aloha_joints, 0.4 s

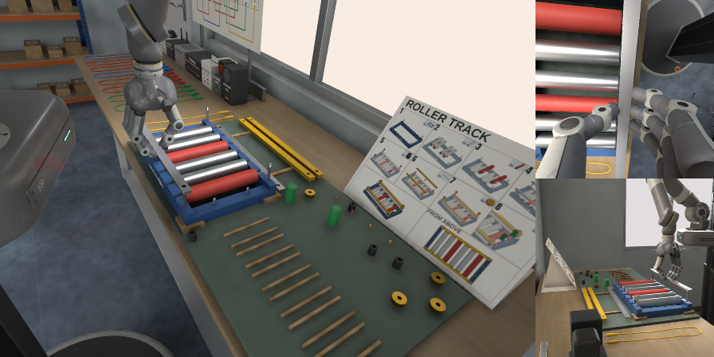R joints -12 46 53 127 -72 47 -104, 265 352 944, -4 -1 -100, -94 -35 4, 14, tips 0 -20 175, 30 18 178, 0 18 178, -30 17 178. Torso joints 871. Base. Camera 341 -391 1363, 24 78 -58, 97 -24 8
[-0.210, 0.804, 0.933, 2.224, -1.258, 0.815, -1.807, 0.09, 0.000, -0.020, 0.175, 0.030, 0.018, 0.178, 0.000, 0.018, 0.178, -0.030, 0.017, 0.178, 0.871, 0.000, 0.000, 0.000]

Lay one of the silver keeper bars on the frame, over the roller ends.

[-0.215, 0.808, 0.926, 2.223, -1.264, 0.809, -1.800, 0.00, 0.000, 0.001, 0.166, 0.030, 0.007, 0.174, 0.000, 0.007, 0.174, -0.030, 0.006, 0.174, 0.871, 0.000, 0.000, 0.000]
